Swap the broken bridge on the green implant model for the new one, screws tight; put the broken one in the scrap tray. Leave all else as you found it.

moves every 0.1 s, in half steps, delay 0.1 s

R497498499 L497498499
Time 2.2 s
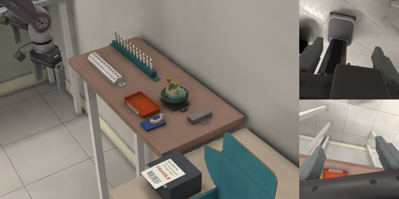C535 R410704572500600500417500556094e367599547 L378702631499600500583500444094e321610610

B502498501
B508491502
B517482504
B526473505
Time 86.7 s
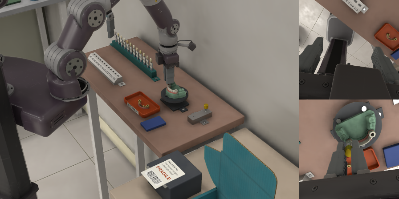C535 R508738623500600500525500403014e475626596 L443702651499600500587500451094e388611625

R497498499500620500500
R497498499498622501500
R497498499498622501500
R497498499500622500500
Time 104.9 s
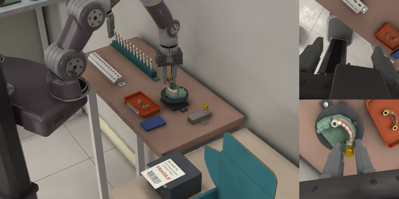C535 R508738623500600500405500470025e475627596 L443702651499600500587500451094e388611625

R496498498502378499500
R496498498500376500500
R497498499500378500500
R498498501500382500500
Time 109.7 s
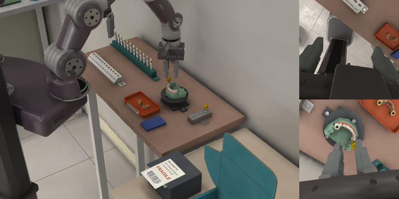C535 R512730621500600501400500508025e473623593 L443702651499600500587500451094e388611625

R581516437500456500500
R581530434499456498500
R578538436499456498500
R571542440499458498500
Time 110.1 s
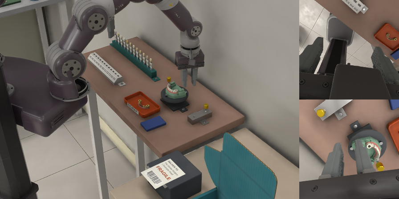C535 R528734608499600500403500476025e482628586 L443702651499600500587500451094e388611625

R559542451501460497500
R545538462501464497500
R527528476501478497500
R516518485499490498500
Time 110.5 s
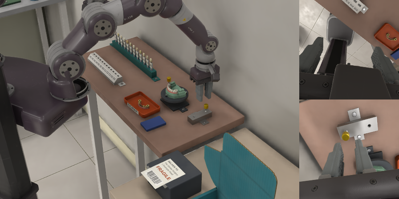C535 R540742598499600500413500451025e491637581 L443702651499600500587500451094e387611625

R506508494
hold
hold
hold
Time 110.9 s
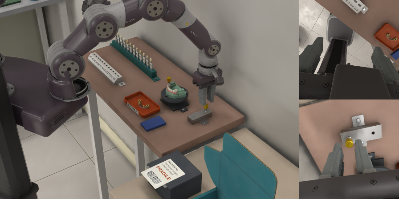C535 R542744597500600500414500449025e493640580 L443702651499600500587500451094e387611625

R497508499
R497520499
R497528499
R497530499
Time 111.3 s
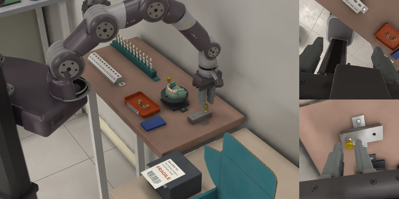C535 R542748597500600500414500449025e494642581 L443702651499600500587500451094e387611625

R497524499
R496514498
R496506498
hold
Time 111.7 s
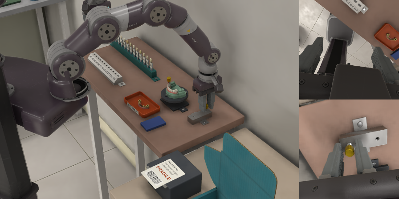C535 R542752597500600500414500449025e496645581 L443702651499600500587500451094e387611625

hold
hold
R497496499500500500475
hold
hold
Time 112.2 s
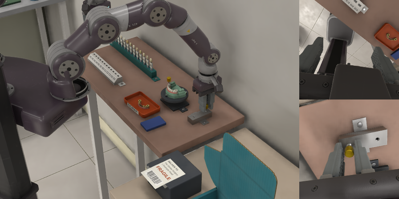C535 R542752597500600500414500449014e496645581 L443702651499600500587500451094e387611625

hold
R497492499
R497480499
R494464502502496499500
R487450506502490499500
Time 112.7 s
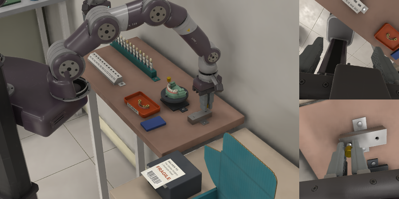C535 R542751597500600500414500449014e495644581 L443702651499600500587500451094e387611625

R475442513500468500500
R457438522500440500500
R444438531500418500500
R434444535500406500500
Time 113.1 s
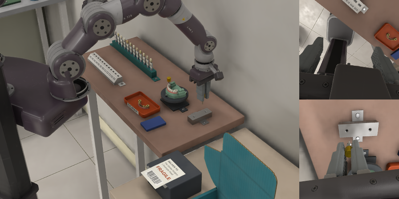C535 R537740600501600500428501431014e490635582 L443702651499600500587501451094e387611625

R431456537498404501500
R429466538499402503500
R435482536501408502500
R442498532501414502500
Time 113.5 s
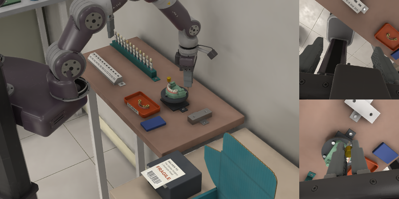C535 R524731608501600500488500401014e479625585 L443702651499600500587500451094e388611625

R456510523501436502500
R471512514501464502500
R484510505
R494504502500498500500
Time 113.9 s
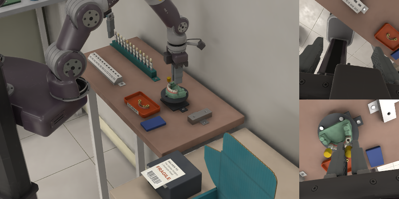C535 R515732613500600500534500406014e475623588 L443702651499600500587500450094e388611625

hold
R497496499
hold
R496504498
R497514499
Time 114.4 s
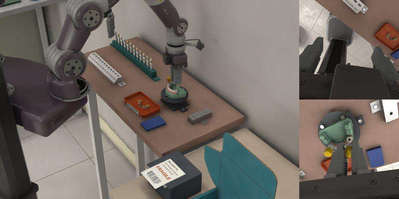C535 R515732614500600500535500406014e475623589 L443702651499600500587500451094e387611625

R497520499
R497518499
R497512499
R497504499
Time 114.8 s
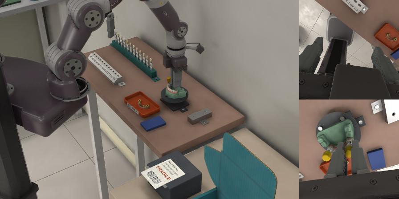C535 R515736614500600500535500406014e477626590 L443702651499600500587500451094e388611625

R497500499
R494498499
hold
R496498498
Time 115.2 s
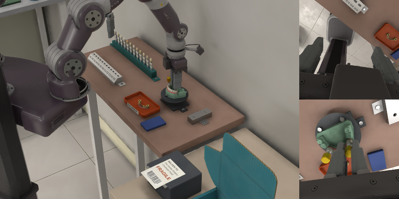C535 R515737614500600500534500406014e477626590 L443702651499600500587500451094e387611625

R498498497
R499498498
R499500498
R497504499
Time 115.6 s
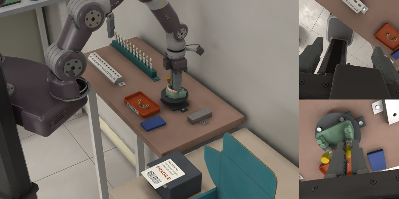C535 R515737613500600500534500406014e477626590 L443702651499600500587500451094e387611625

R496504500
hold
hold
hold
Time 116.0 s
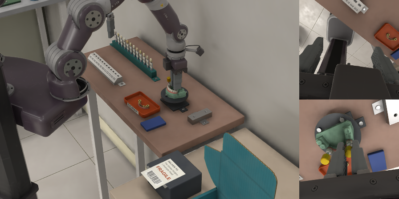C535 R515738614500600500534500406014e478627590 L443702651499600500587500450094e388611625

R497500499500530500500
R497500499500564500500
R497500499499594498500
R496500498499614498500
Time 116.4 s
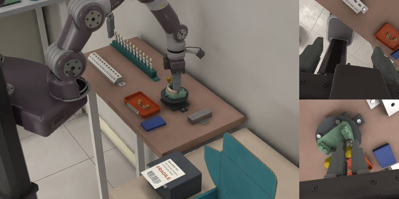C535 R515738614500600500497500400014e478627590 L443702651499600500587500451094e388611625

R496500498500624500500
R496500498498624501500
R496500498497624499500
R496500498497622499500
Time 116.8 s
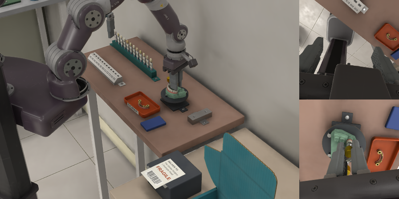C535 R515738614500600501428500431014e478627590 L443702651499600500587500451094e388611625

R496498498498622501500
R496498498498624501500
R496498498498624501500
R497500499498622501500
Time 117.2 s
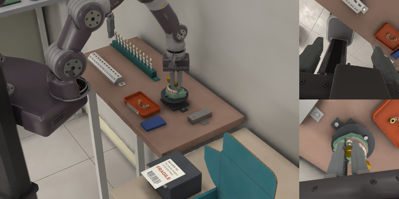C535 R515738613501600501401500512014e477627590 L443702651499600500587500451094e388611625

R496500500498622501500
R496500500498620501500
R496500500498622501500
R497498499498622501500
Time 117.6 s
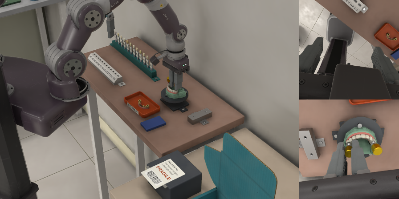C535 R515738614501600500446500584014e477627590 L443702650499600500587500450094e388611625

R497498499498622501500
R497500499500622500500
R497500499500624500500
R497500499500622500500
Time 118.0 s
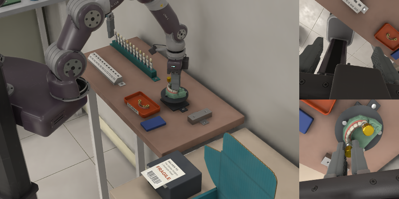C535 R515738614500600500530500595014e477627590 L443702651499600500587500451094e388611625

R497500499500622500500
R497498499500624500500
R497500499498622501500
R497500499498622501500
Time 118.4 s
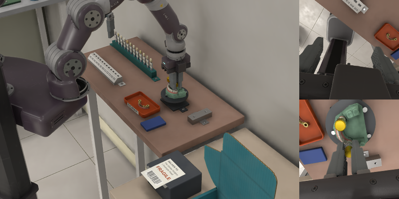C535 R515738614500600500593500537014e477627590 L443702651499600500587500451094e388611625

R497498499498622501500
R497498499498618501500
R497498499498606501500
R497498499498588501500
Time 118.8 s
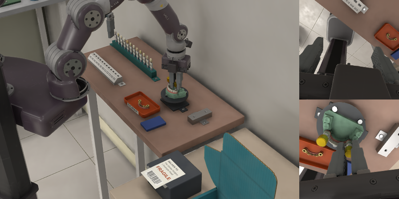C535 R515738614500600500589500454014e478627590 L443702651499600500587500451094e388611625

R497498499498552501500
R497498499500520500500
hold
hold
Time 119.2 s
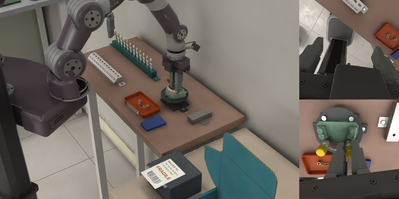C535 R515738614500600500570500429014e478627590 L443702651499600500587500451094e388611625

R497498499500468500511
R497498499500434500500
R497498499500406500500
R496498498500388500500
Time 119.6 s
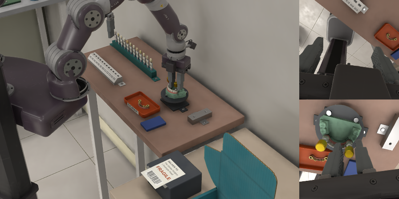C535 R515738614500600500588500453025e478627590 L443702651499600500587500451094e388611625

R496498498500380500500
R496498498502380499500e507496503 Le501504502
R497498499503378501500
R497498499500378500500
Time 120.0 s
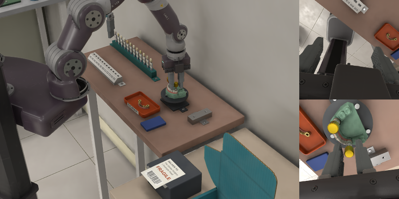C535 R515738613500600500593500536025e478627590 L443702651499600500587500451094e387611625

R497498499500378500500
R496496500500378500500
R497496499500378500500
R497498499500378500500
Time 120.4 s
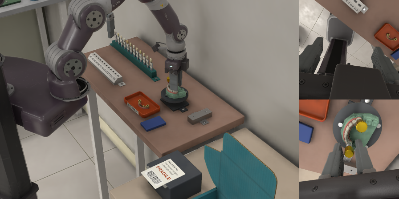C535 R514738614500600500532500595025e478627590 L443702651499600500587500451094e387611625

R497498499500378500500
R497498499500376500500
R497498499500378500500
R496498498501378502500
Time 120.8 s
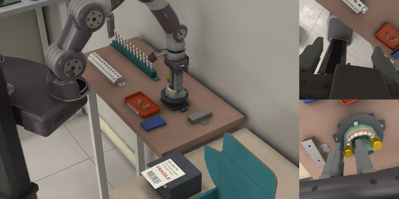C535 R515738614500600500447500585025e478627590 L443702651499600500587500451094e387611625

R496496498501378502500
R497496499502378499500
R497498499502378499500
R497498499500380500500
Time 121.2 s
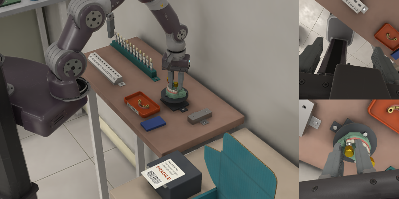C535 R515738614500600500401500513025e478627590 L443702651499600500587500451094e387611625

R497498499500378500500
R497498499500378500500
R496498498502378499500
R496498498502378499500
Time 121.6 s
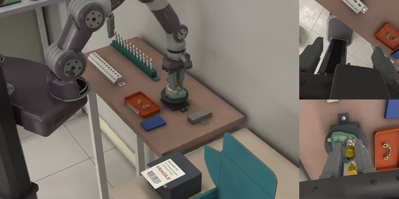C535 R515738614500600500426500432025e478627590 L443702651499600500587500451094e387611625

R496498498502378499500
R497496499500382500500
R497496499500392500500
R497498499500412500500
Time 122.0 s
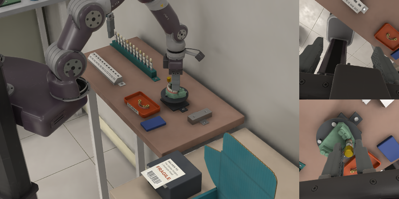C535 R515738613500600500504500400025e478627590 L443702651499600500587500451094e387611625

R497498499502448499500
hold
hold
hold
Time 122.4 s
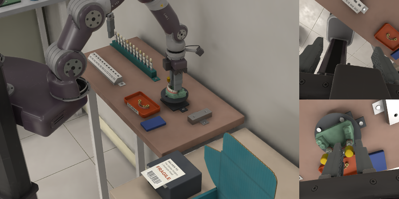C535 R515738614500600500535500406025e478627590 L443702651499600500587500451094e387611625

R497498499500532500475
R497498499500564500500
R497498499500594500500
R497498499498612501500
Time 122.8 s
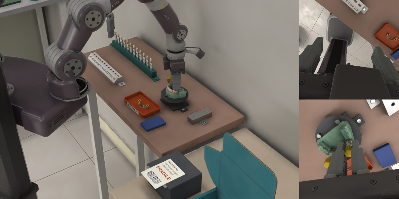C535 R515738614500600501505501400014e478627590 L443702651499600500587500451094e387611625

R497498499498620501500
R497498499497622499500
R497498499497622499500
R497498499498622501500
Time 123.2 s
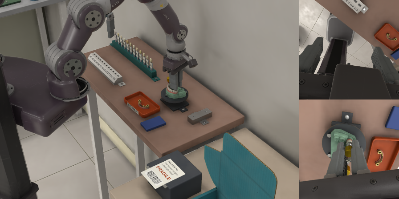C535 R515738614500600500427500431014e478627590 L443702651499600500587500451094e387611625

R496498498498622501500
R496498498498624501500
R496498498498624501500
R496498498498622501500
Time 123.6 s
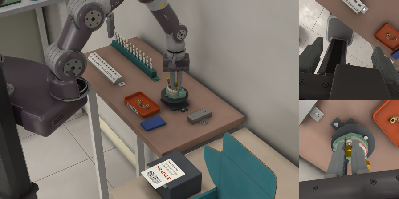C535 R515738614500600501401500511014e478627590 L443702651499600500587500451094e387611625

R496498498498624501500
R496498498498622501500
R496498498498622501500
R496498498498622501500
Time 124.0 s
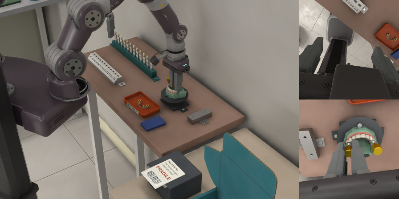C535 R515738614501600501446500584014e478627590 L443702651499600500587500451094e387611625

R496498498498622501500
R494498499498624501500
R494498499498624501500
R494498499498624501500
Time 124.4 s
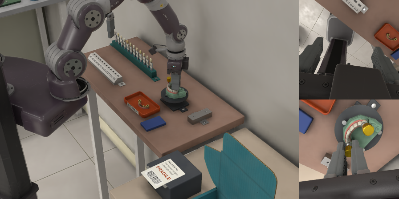C535 R515738614501600500531500595014e477627590 L443702651499600500587500451094e387611625

R496498500500620500500
R496498500500620500500
R497498499500622500500
R497498499500622500500
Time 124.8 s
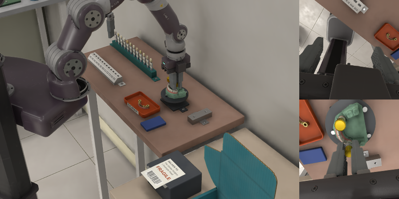C535 R515738613501600500593499537014e477627590 L443702651499600500587500450094e387611625

R497498499500622500500
R497498499500620500500
R497498499500608500500
R497498499500586500500
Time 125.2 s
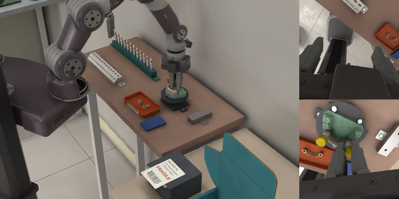C535 R515738613500600500589500454014e477627590 L443702651499600500587500451094e387611625

R497498499500552500500
hold
R497498499500504500500
hold
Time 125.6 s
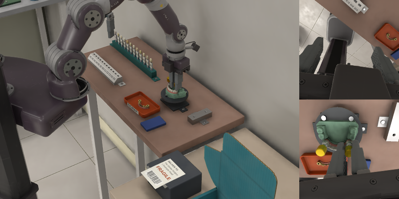C535 R515739613500600500570500429014e477627590 L443702651499600500587500451094e387611625

hold
R497498499500468500511
R497498499500434500500
R497498499500404500500
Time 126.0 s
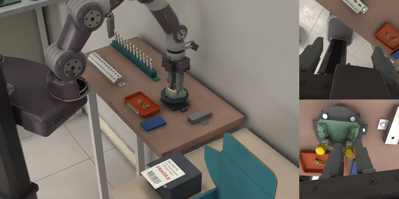C535 R515739614500600500580500440025e477627590 L443702651499600500587500451094e387611625

R497498499500390500500
R496498498501380502500
R496496498501378502500
R497496499500378500500
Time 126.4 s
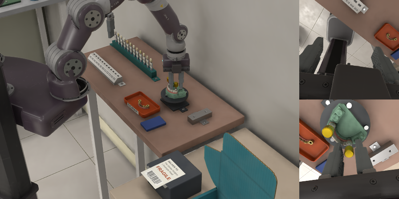C535 R515739613500600500599500515025e478627590 L443702651499600500587500451094e387611625

R497498499502378499500
R496498500500378500500
R497498499500378500500
R497498499500378500500
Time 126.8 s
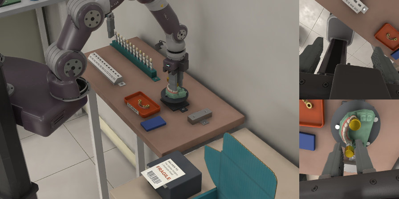C535 R515738614500600500552500585025e477627590 L443702651499600500587500451094e387611625

R496498498501376502500e507496503 Le500502500
R496498498500376500500
R497498499500378500500
R497498499500376500500
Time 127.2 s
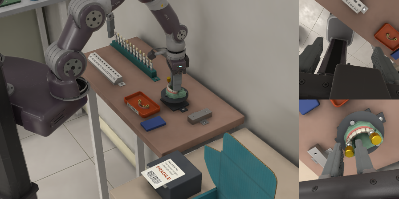C535 R514739613500600500467500594025e478627590 L443702651499600500587500451094e387611625

R497498499500378500500
R497498499502380499500
R497496499500378500500
R496496498500378500500
